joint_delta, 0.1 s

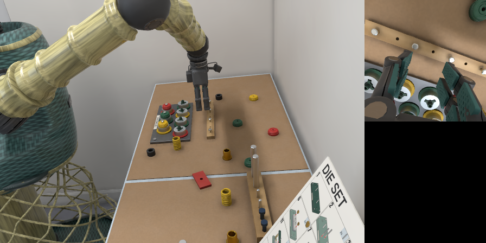R joints 122 22 51 108 -65 -59 80, 677 -12 75, -1 0 -100, -19 -98 0, 54. Torso joints 532. Base. Camera 447 -1187 676, 10 87 -49, 97 -19 -13

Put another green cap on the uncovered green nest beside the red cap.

R483520491459492487444500 T501 B500500500
